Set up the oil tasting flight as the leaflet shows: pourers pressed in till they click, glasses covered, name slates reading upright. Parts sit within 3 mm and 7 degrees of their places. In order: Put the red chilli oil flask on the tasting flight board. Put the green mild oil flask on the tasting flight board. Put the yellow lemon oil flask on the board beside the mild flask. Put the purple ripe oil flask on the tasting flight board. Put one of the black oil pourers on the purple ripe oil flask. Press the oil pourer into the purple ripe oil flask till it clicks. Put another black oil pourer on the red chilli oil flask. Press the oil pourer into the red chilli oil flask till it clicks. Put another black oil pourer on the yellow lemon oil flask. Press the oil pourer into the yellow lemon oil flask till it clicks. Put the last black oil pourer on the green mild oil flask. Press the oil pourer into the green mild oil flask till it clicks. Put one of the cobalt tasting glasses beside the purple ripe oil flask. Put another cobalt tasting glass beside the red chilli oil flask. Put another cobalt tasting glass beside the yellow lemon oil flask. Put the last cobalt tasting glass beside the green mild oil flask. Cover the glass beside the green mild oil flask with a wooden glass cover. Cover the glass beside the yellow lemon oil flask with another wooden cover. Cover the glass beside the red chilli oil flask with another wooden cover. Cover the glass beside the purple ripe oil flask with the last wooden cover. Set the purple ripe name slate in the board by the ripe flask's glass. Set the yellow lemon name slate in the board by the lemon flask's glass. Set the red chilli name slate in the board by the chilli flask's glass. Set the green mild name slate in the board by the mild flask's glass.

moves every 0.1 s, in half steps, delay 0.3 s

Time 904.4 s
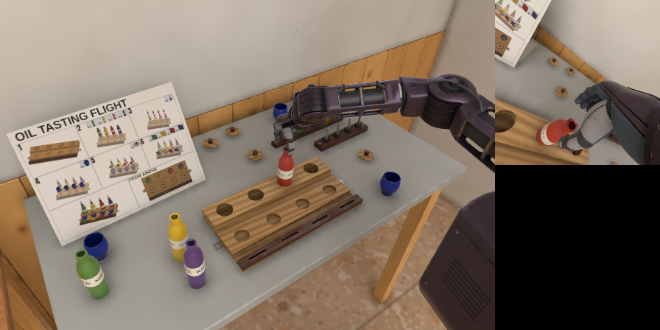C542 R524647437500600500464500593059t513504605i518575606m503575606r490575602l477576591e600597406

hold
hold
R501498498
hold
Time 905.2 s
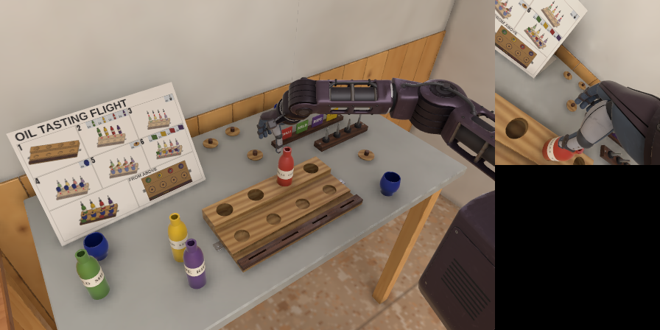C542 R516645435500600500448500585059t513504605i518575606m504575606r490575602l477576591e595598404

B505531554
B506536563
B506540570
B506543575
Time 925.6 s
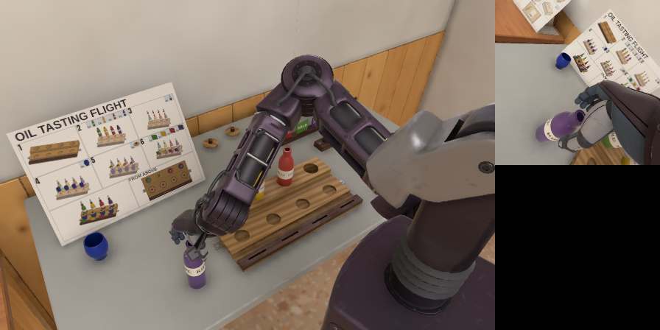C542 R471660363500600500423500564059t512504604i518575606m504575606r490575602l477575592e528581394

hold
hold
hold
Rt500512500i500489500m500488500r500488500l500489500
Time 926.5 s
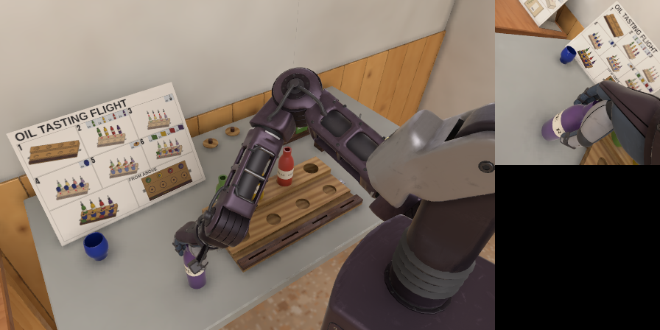C542 R471667363500600500423500564043t512512605i518567606m504567606r490566602l477566592e524587394

Rt504538485i499480495m500488496
Rt503529491i500484497m500489497
R498488501t502525492i500483497m500486497r500496500l500497500
R498470507t501523493i499484497m501487497
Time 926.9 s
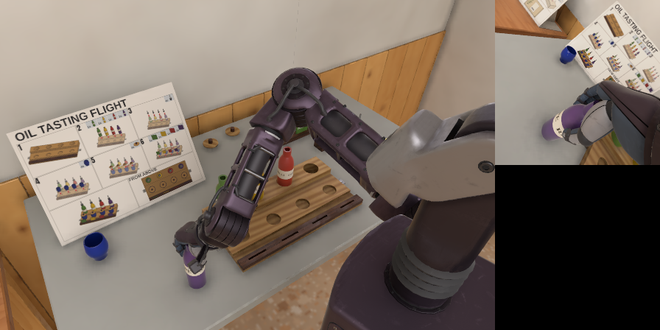C542 R471667363500600500423500564037t513516604i518565605m503566605r490563602l477564592e524587394

R498448517t501521495i499486498m501488498
R500428528500502500500t501517496i499490498m501492498r500497499
R499418534e546446506
R498418535t500516497i500492499e547446504
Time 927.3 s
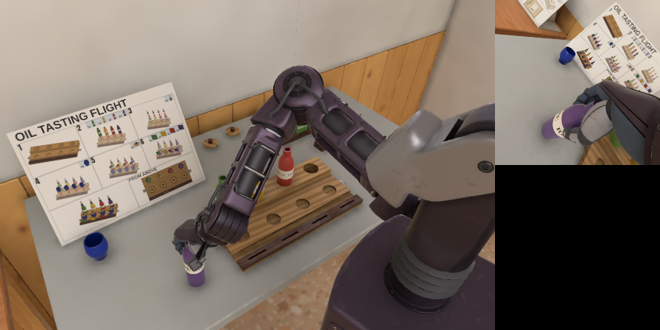C542 R471665363500600500423500564036t513516604i518565605m503566605r490561603l477562592e526586394

R498436527m500492498r500499500e537460501
R499466511t500518496i500491499
Rt500519496
hold
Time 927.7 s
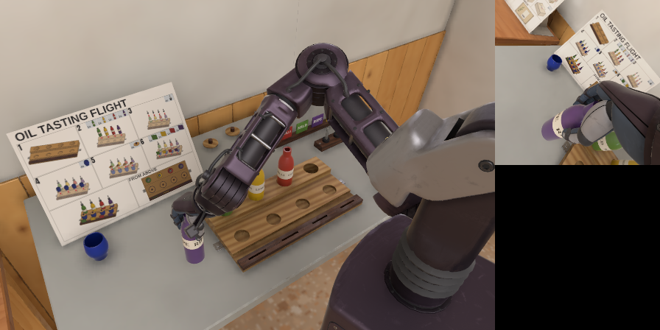C542 R471650370500600500424500564037t513515604i518564605m503565605r490559602l477561592e535576396

Ri499490498m501491498
hold
hold
R502500499
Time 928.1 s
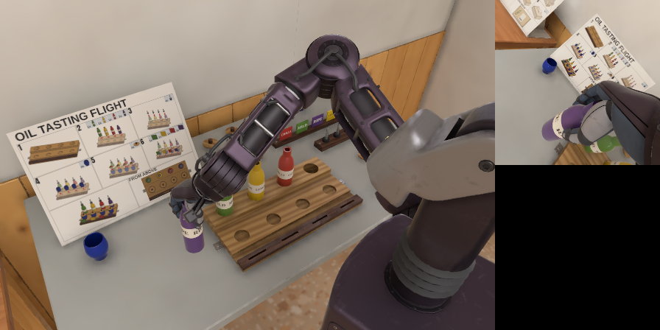C542 R470646372500600500423500564037t512515604i518564605m503565605r490559602l477561592e537573396

hold
hold
hold
B500497498
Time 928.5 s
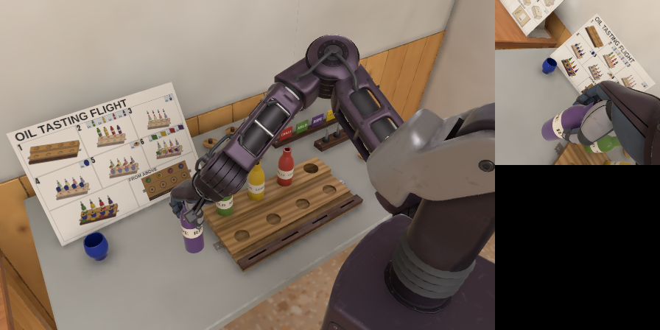C542 R471646372500600500423500564037t512515604i518564605m504565605r490559602l477561592e537573396

B498489493
B497477486
B495464478
B493454472
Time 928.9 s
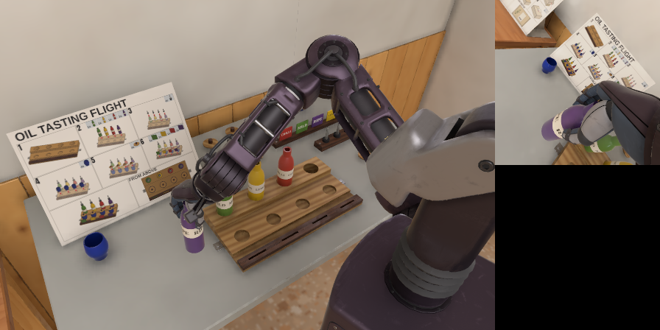C542 R471646373500600500424500564037t512515604i518564605m504565605r490559602l477561592e538573396

R508498503 B492446467
B491441464
B490440463
B490441464
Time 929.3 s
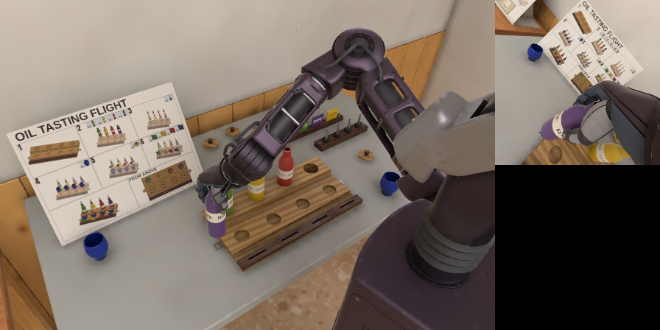C542 R486646386500600500427500569037t512515604i518564605m504565606r490559602l477561592e554573406

B491445466
B493450469
B494460474
B496470481
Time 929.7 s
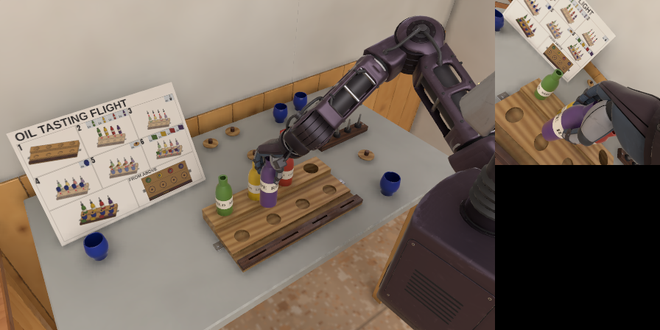C542 R517646408500600500435500576037t512515604i518564605m504565606r490559602l477561592e586573420

B498483489
hold
R494498495501502498500
R497498498
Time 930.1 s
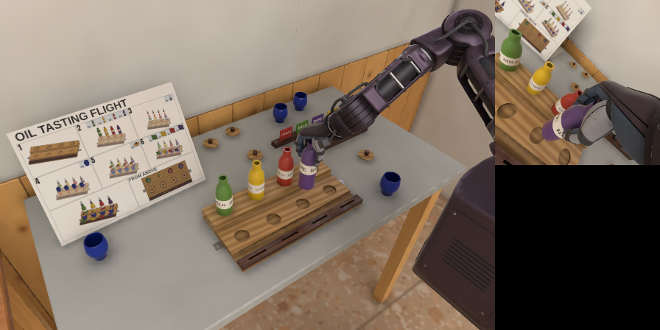C542 R541646422500600500441500581037t512515604i518564605m504565606r490559602l477561592e610573429

hold
hold
hold
hold
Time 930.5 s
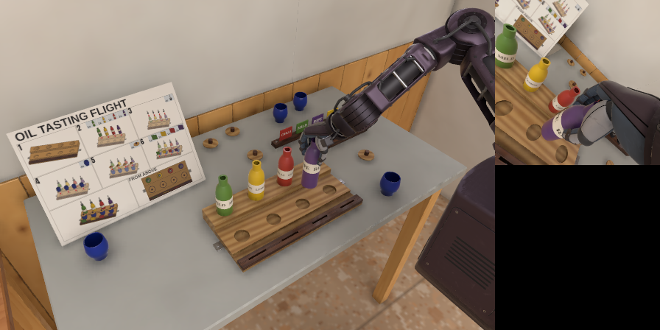C542 R541646423500600500442500582037t512515604i518564605m504565606r490559602l477561592e612573429

hold
R506498532
R514500571500502500500
R520506597500504500500
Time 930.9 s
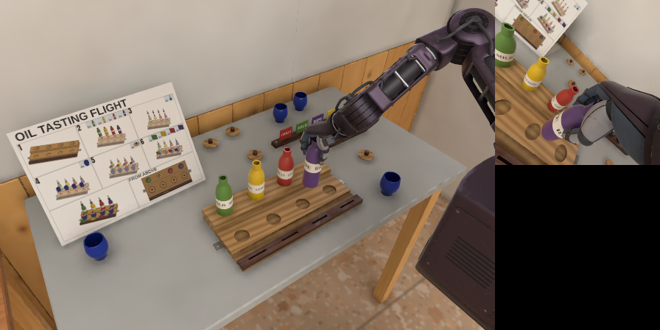C542 R542646423500600500443500582037t512515604i518564605m504565606r490559602l477561592e612573430

R520514597
R517526588502502501500e529526514
R513536570502504501500
R507540540
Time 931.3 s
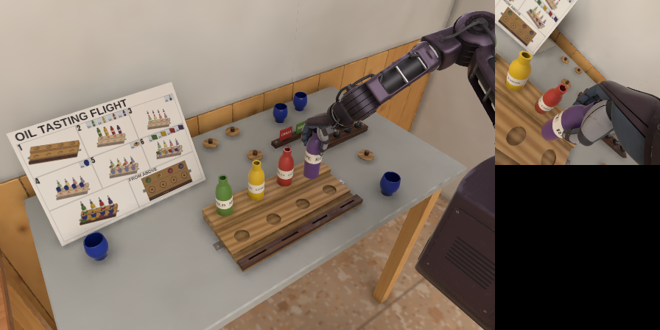C542 R545647435500600500444500583037t512515604i518564605m504565606r490559602l477561592e618576432

R504536518
R500520503
hold
hold
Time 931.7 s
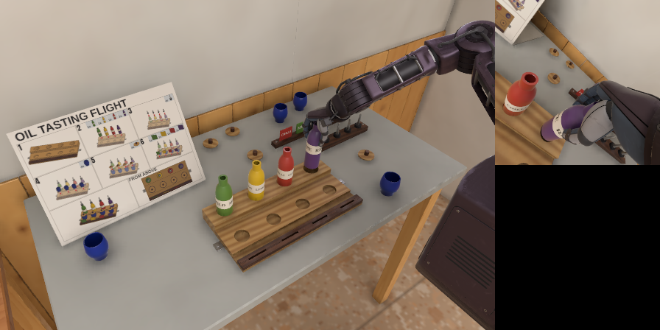C542 R547654450500600500445500584037t512515604i518564605m504565606r490559602l477561592e623582435

R500498497
hold
hold
R502500497
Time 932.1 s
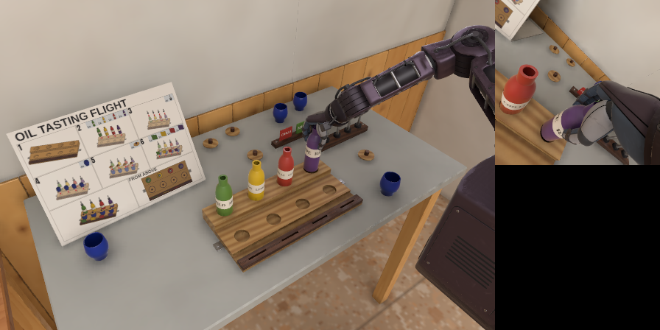C542 R548657451500600500445500584037t512515604i518564605m504565606r490559602l477561592e622584435

R502504497
R502510497
R500516497e502526507
R500522497e504532508
R500526497
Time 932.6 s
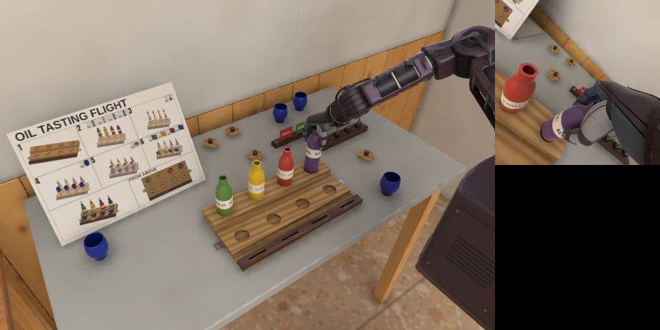C542 R548658451500600500445500584037t512515604i518564605m504565606r490559602l477561592e623585436

R500526497
R499520494
hold
R500500497
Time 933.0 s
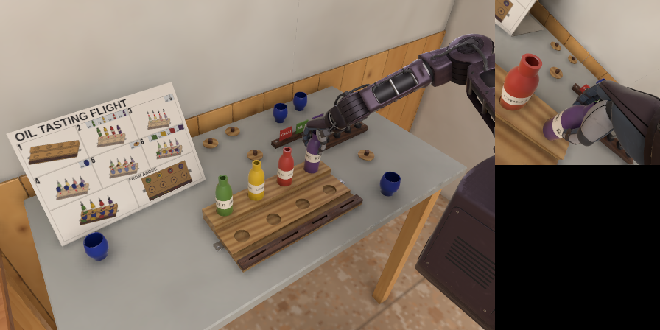C542 R548662451500600500445500584037t512515604i518564605m504565606r490559602l477561592e623590437

hold
R500500497
R500502497t501515497i499493499m500494499
Rt500505500i500498500m500498500
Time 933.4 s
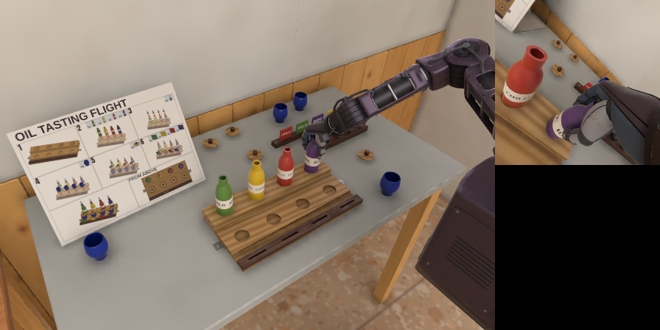C542 R548665451500600500445500584037t512515604i518564605m504565606r490559602l477561592e622592437

R500498497t500499500i500501500m500501500r500501500l500501500
R500490497t500497500i500503500m500503500r500504500l500504500
R500478497t500495500i500505500m500505500r500506500l500506500
R500460497t500488500i500511500m500511500r500513500l500514499
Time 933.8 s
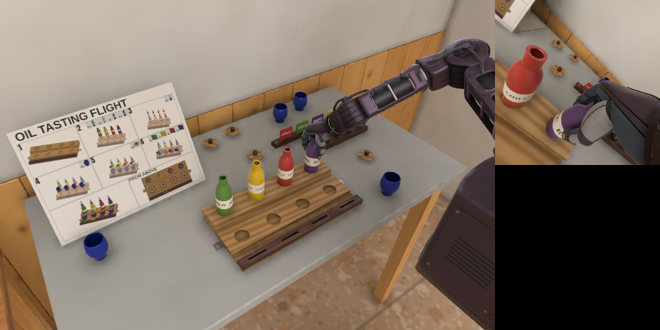C542 R548665451500600500445500584038t512514605i518564605m504566606r490559602l477561592e622592437

R500444497t500491500i500508500m500507500r500513500
R502422501t500495500r500509500e514452488
R506406505500502497500
R522406524500506500500m500499500l500501500
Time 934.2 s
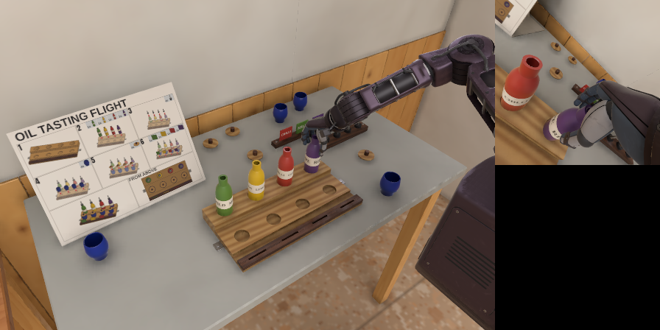C542 R548660451500600500445500584055t512506605i518573606m503574606r489569602l477572592e623589437

R539422544500508500500
R557450568500508500500
R564474578500508500500e555500496
R569494582500510500500l500499500
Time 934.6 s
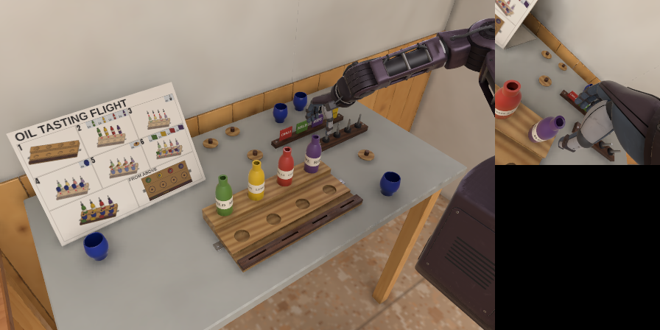C542 R551642454500600500447500585059t512503605i518575605m503575606r489575602l477577591e628580434

R570508583501512498500
R569520582501512498500l500501500
R567526580501512498500l500501500
R566532579501512498500
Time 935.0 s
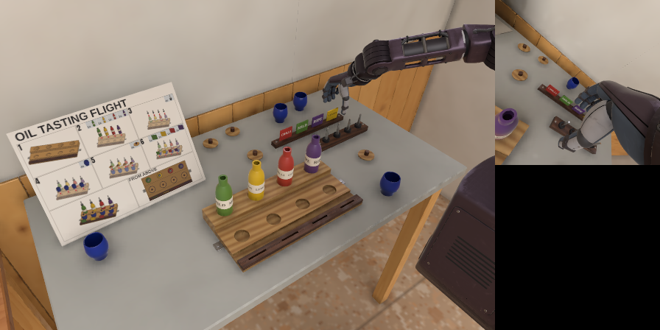C542 R564638470500600500453500588059t512503605i518575605m503575606r489575602l477576591e639580433

R567536578501512498500
R564542575502512501500
R563548572502512501500
R560556570500512500500
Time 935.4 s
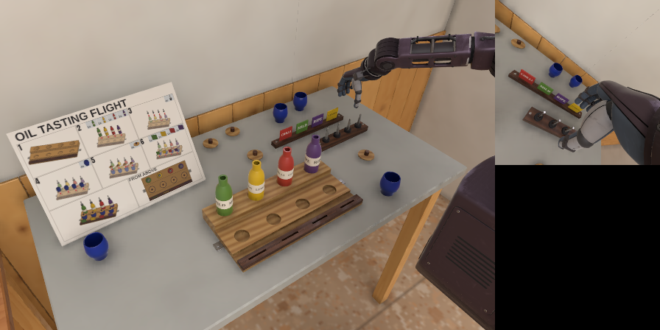C542 R578644487501600500460501592059t512503605i518575605m503575606r489575602l477577591e646586434

R556562565501510498500
R546566555503508500500
R536568542503508500500
R520558523
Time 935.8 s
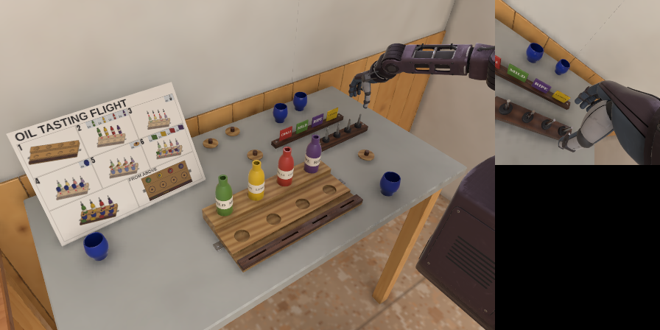C542 R591654502500600499468501595059t512503605i518575605m503575606r489575602l477577591e648594436

R507546508
R500524500
hold
hold
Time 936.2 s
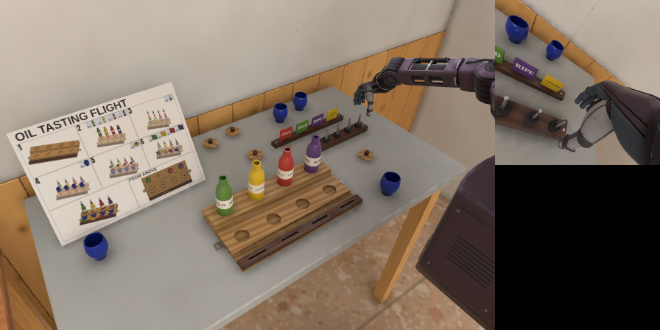C542 R598667510501600500472501596059t512503605i518575605m503575606r489575602l477577591e645602437

R500498497
hold
Rm500500499
Rt500497500i500504501m500502500r500494499l500499501
Rt500492500i501508500m501507500r500476492l502484502
Rt501488499i502512499m501512500r502461472l505463492
Rt501489498m502512499r502467460l506457471
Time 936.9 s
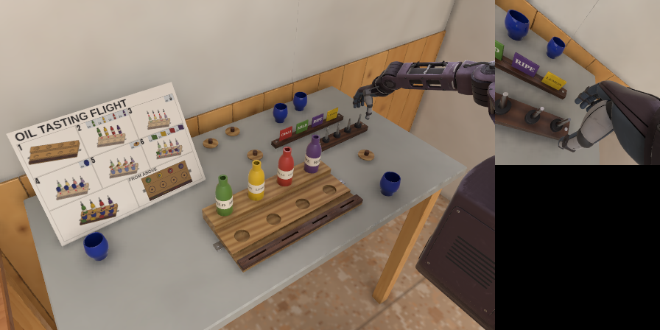C542 R598670511501600500472500596059t512503605i518575605m503575606r489575602l477577591e644604437

Ri501506499r502485465l503475458
Rt500497499m501504500r501497480l500494468
Rl499502485
Rr500499497l500501496
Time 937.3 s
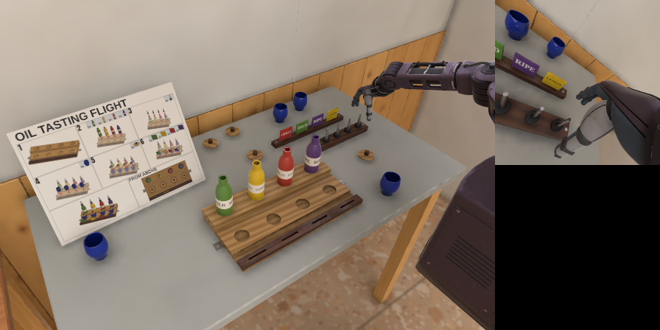C542 R598670511501600500472500596081t513492604i520587605m505586605r491537577l482538584e644604437

Rt500512502i500493501m500492500l501500498
R500498497500502500500t500517502i500488501m500488500r500500499
Rt500515501m500489500l500500499
Rt500510500i500494499m500488500
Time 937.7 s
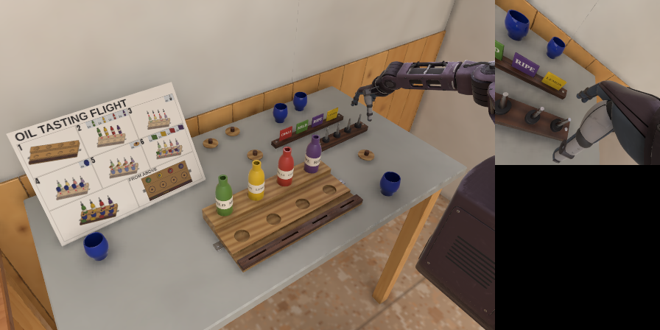C542 R598670511501600500472500596081t513489603i520588605m506590605r492534557l482533551e644604437

Rt500510500i500494499m500488500
Rt500511500i500491500m500488500
R500504497t500505500i500490500m500489500
R500522497t500503500i500490500m500495500
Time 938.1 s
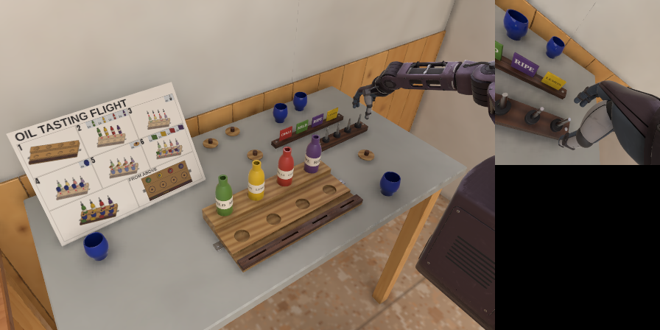C542 R598670511501600500473500596057t513506605i520576606m505576605r492534556l482533550e644604437

R500540497t500503500i500494500m500496500
R500550497t500504499i500497499m500497499
R500550497t501518496i499492498m500490497r500500498l500501498e483522502
R500542497t500501500i500499500m499500500r499500500l501500500
